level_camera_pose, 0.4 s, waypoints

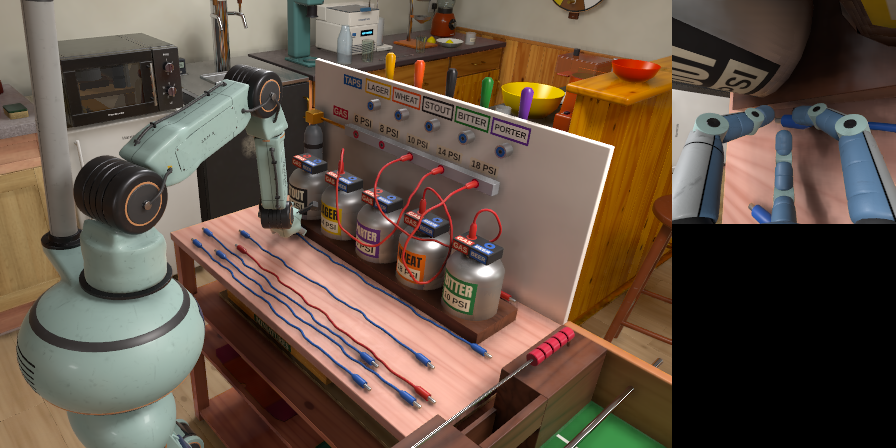R -113 812 1503, 8 55 83, -4 84 -55, 21, tips 0 -19 146, 15 9 145, -16 9 145. Base. Camera 844, 1 47 88, 100 -3 0
R472703626508555583496584445021t500500500i500500500m500500500 B500500500

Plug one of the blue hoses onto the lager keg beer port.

R470706625500557582502582443026t500498501i503502501m497502501
